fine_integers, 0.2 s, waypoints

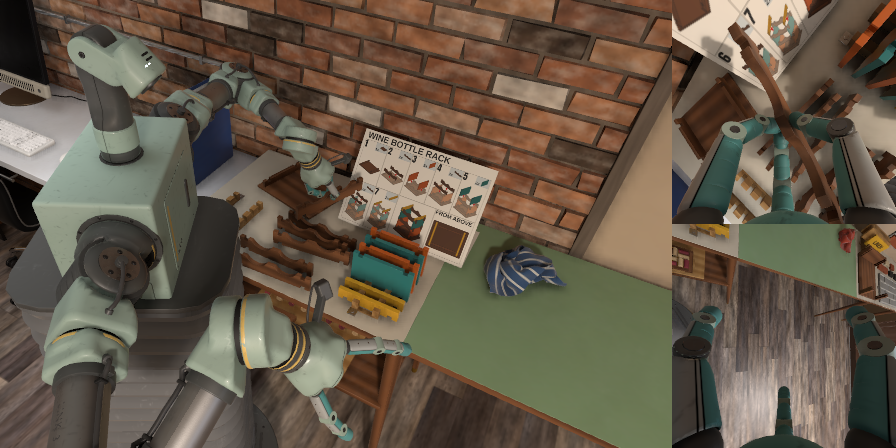R 408 -307 397, 61 26 -75, 56 -81 18, 142, tips 0 -82 147, 71 41 147, -71 41 147. L 403 428 172, 37 27 -89, 60 -80 1, 6, tips 0 15 145, 5 -7 142, -6 -7 142. Base. Camera 323 -710 1020, 7 76 -64, 100 -4 6
40755,-30673,39672,-27289,-9604,-10973,14210,0,-8181,14668,7069,4080,14674,-7070,4080,14674,40313,42799,17227,-27709,-9262,-6776,582,0,1464,14504,500,-740,14201,-554,-731,14210,0,0,0

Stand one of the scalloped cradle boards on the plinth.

40718,-30732,39683,-27282,-9603,-10990,14210,0,-8180,14669,7068,4079,14675,-7068,4079,14675,36394,44953,17227,-24958,-13869,-6120,1459,0,-909,12972,-1638,981,12287,1620,881,12311,-17,32,-9
